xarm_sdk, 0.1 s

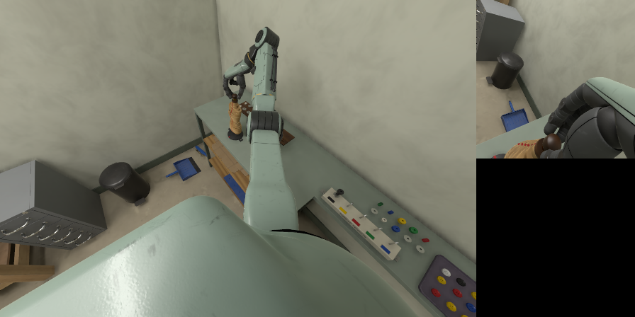R 459 645 279, 0 0 -100, -56 83 0, 20, tips 19 34 149, 31 73 150, 8 74 150, -13 48 79. Base. Head 55 55. Camera 71 60 738, 33 47 -82, 82 -57 0
arm.set_servo_cartesian([458.6, 645.5, 279.4, 179.8, 0.1, -146.2])
arm.set_gripper_position(151)
arm.move_thumb(19.2, 33.8, 149.0)
arm.move_index(31.1, 72.7, 150.2)
arm.move_middle(7.9, 73.9, 150.2)
arm.move_ring(-13.3, 48.5, 79.4)
base.move(0.0, 0.0, 0.0)
head.move(55.1, 55.0)

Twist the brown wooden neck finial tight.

arm.set_servo_cartesian([459.3, 644.0, 279.0, 179.8, 0.0, -156.9])
arm.set_gripper_position(19)
arm.move_thumb(20.7, 50.5, 145.0)
arm.move_index(30.1, 67.6, 148.2)
arm.move_middle(7.9, 67.4, 147.2)
arm.move_ring(-13.3, 48.5, 75.4)
